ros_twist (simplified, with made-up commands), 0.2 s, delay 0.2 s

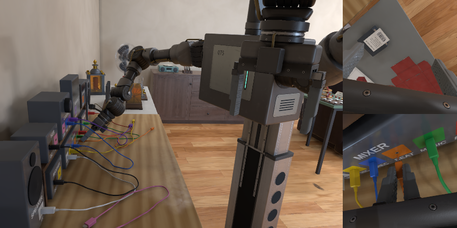R 545 -473 49, 72 0 -69, -33 -88 -34, 11. L 414 397 414, 0 0 -100, -34 94 0, 110. Base. Camera 768 669 534, -49 -82 -29, -86 50 6

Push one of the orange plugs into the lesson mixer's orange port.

right_twist: {linear: {x: 0.056, y: -0.022, z: 0.000}, angular: {x: 0.00, y: 0.00, z: 0.00}}
right_gripper: {position: 0.000}
left_twist: {linear: {x: 0.000, y: 0.000, z: 0.000}, angular: {x: 0.00, y: 0.00, z: 0.00}}
left_gripper: {position: 0.110}
cmd_vel: {linear: {x: 0.000, y: 0.000}, angular: {z: 0.00}}
